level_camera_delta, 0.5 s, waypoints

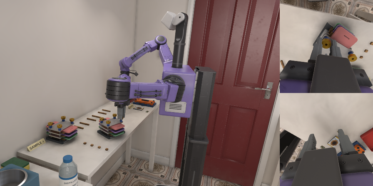R -92 398 1456, 0 100 0, -50 0 87, 60. L -81 460 1115, 0 100 0, -35 0 -94, 24. Base. Camera 566, 2 27 96, 100 -6 0

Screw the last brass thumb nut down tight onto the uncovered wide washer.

R500500500500500500500 L500500500500641500496 B500500500
